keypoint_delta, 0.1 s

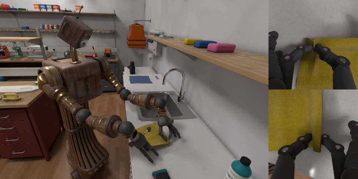R 88 662 587, 50 83 26, 46 0 -89, 0, tips 0 -10 146, 23 78 145, 0 7 148, -23 89 140. L 231 660 656, 19 83 -52, -94 0 -34, 1, tips 0 11 145, 23 -78 145, 0 -7 146, -23 -78 145. Camera 1609, 1 43 90, 100 -2 0

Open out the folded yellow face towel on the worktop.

R500500500t500496498i500513493m500502496r500508494 L500500500496500499504500502t500505499i500487492m500496498r500485492
